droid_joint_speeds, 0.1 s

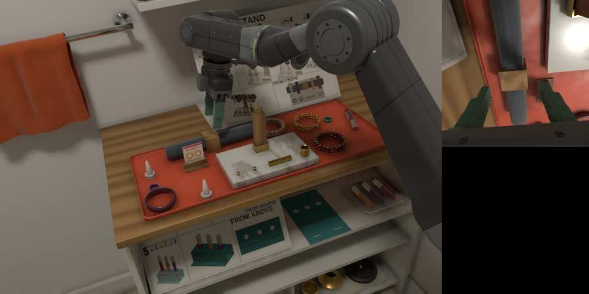R joints -51 49 41 11 85 -66, 497 513 98, -9 18 -98, -89 -45 0, 62. Torso joints 253. Base. Camera -316 320 569, 81 18 -56, 15 -98 -11

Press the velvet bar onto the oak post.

[0.00, 0.03, 0.01, 0.00, -0.05, -0.01, 0.43, 0.000, 0.000, 0.000, 0.00]
